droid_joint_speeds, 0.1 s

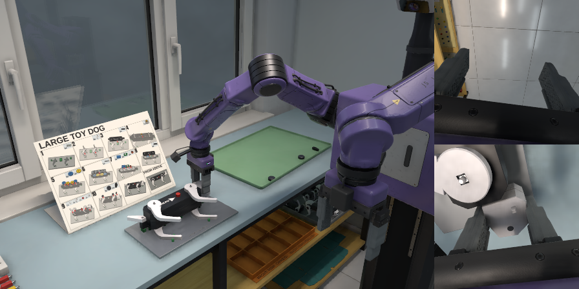R joints 123 -4 -49 111 80 -54 110, 377 -495 784, 0 0 -100, 1 -100 0, 48. L joints 161 1 16 97 15 -77 39, 492 151 1017, 0 0 -100, 0 100 0, 94. Torso joints 657. Base. Camera 1026 476 1461, -54 -73 -41, -80 60 -1

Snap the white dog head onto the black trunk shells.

[0.00, -0.01, 0.00, 0.01, 0.00, 0.00, 0.00, 0.32, 0.01, 0.00, 0.00, 0.01, 0.00, 0.00, 0.00, 0.00, 0.000, 0.000, 0.000, 0.00]
